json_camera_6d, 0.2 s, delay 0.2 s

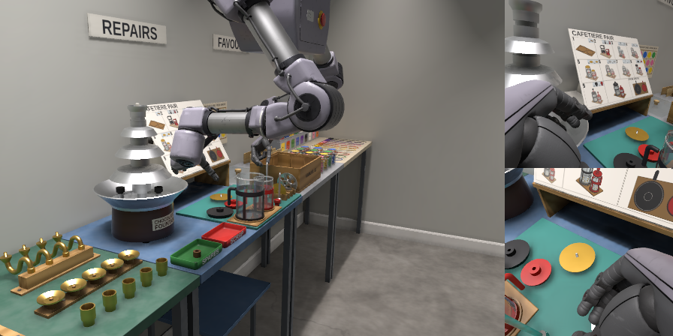R 48 -26 1696, 21 89 -41, -94 30 15, 16, tips 15 32 124, 22 62 125, 5 62 125, -11 40 66, -27 37 59. L -142 2 1173, 37 52 77, 68 41 -60, 96, tips 15 11 123, 26 -103 125, 5 -104 125, -16 -104 122, -40 -101 104. Base. Camera 513, 1 -97 -23
{"right": {"position": [0.048, -0.026, 1.696], "rotation": [-0.252, -0.351, -0.902, -0.944, 0.295, 0.149], "gripper": 0.016, "thumb": [0.015, 0.032, 0.124], "index": [0.022, 0.062, 0.125], "middle": [0.005, 0.062, 0.125], "ring": [-0.011, 0.040, 0.066], "little": [-0.027, 0.037, 0.059]}, "left": {"position": [-0.142, 0.002, 1.173], "rotation": [0.630, -0.749, 0.206, 0.684, 0.409, -0.604], "gripper": 0.096, "thumb": [0.015, 0.011, 0.123], "index": [0.026, -0.103, 0.125], "middle": [0.005, -0.104, 0.125], "ring": [-0.016, -0.104, 0.122], "little": [-0.040, -0.101, 0.104]}, "base": [0.000, 0.000, 0.000]}

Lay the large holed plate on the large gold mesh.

{"right": {"position": [0.085, -0.033, 1.706], "rotation": [0.265, -0.184, -0.947, -0.933, 0.198, -0.300], "gripper": 0.016, "thumb": [0.015, 0.032, 0.124], "index": [0.022, 0.063, 0.125], "middle": [0.005, 0.063, 0.125], "ring": [-0.011, 0.040, 0.066], "little": [-0.027, 0.038, 0.059]}, "left": {"position": [-0.142, 0.002, 1.173], "rotation": [0.630, -0.748, 0.207, 0.684, 0.409, -0.604], "gripper": 0.096, "thumb": [0.015, 0.011, 0.124], "index": [0.026, -0.104, 0.125], "middle": [0.005, -0.104, 0.125], "ring": [-0.016, -0.104, 0.122], "little": [-0.039, -0.102, 0.104]}, "base": [0.000, 0.000, 0.000]}
